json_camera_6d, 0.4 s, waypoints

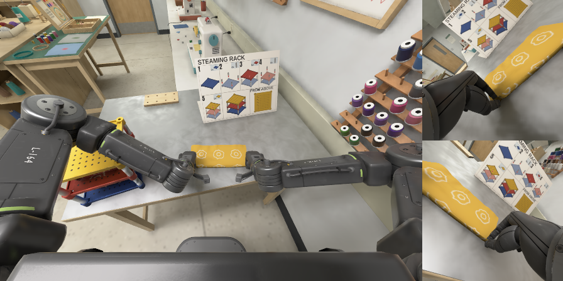R 149 102 610, 0 50 87, 0 -87 50, 0, tips 13 33 105, 14 44 106, 5 38 53, -8 36 47, -18 35 43. L -73 103 609, 1 50 86, -4 86 -50, 0, tips 14 -33 103, 14 -45 104, 6 -38 53, -9 -36 47, -18 -35 43. Base. Head 0 52. Camera 563, 0 -61 -79
{"right": {"position": [0.149, 0.102, 0.610], "rotation": [-1.000, 0.002, 0.002, 0.000, -0.866, 0.500], "gripper": 0.000, "thumb": [0.013, 0.033, 0.105], "index": [0.014, 0.044, 0.106], "middle": [0.005, 0.038, 0.053], "ring": [-0.008, 0.036, 0.047], "little": [-0.018, 0.035, 0.043]}, "left": {"position": [-0.073, 0.103, 0.609], "rotation": [0.999, 0.034, -0.030, -0.045, 0.864, -0.501], "gripper": 0.000, "thumb": [0.014, -0.033, 0.103], "index": [0.014, -0.045, 0.104], "middle": [0.006, -0.038, 0.053], "ring": [-0.009, -0.036, 0.047], "little": [-0.018, -0.035, 0.043]}, "base": [0.000, 0.000, 0.000], "head": [-0.001, 0.908]}

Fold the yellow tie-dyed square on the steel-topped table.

{"right": {"position": [0.149, 0.102, 0.610], "rotation": [-1.000, 0.002, 0.003, 0.000, -0.866, 0.500], "gripper": 0.017, "thumb": [0.012, 0.018, 0.105], "index": [0.013, 0.061, 0.106], "middle": [0.005, 0.037, 0.059], "ring": [-0.008, 0.034, 0.054], "little": [-0.018, 0.032, 0.049]}, "left": {"position": [-0.073, 0.103, 0.609], "rotation": [0.999, 0.033, -0.029, -0.043, 0.863, -0.503], "gripper": 0.017, "thumb": [0.013, -0.019, 0.104], "index": [0.012, -0.061, 0.105], "middle": [0.006, -0.037, 0.062], "ring": [-0.009, -0.035, 0.052], "little": [-0.017, -0.033, 0.049]}, "base": [0.000, 0.000, 0.001], "head": [0.000, 0.908]}
